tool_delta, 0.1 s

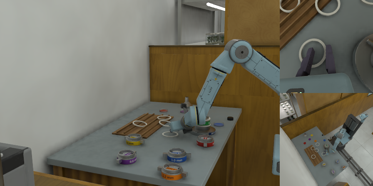R 179 480 1489, -36 56 75, 90 -1 44, 30. Base. Camera 505, 0 19 98, 100 2 0

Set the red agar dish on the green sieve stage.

R520500514502499499534 B500500500
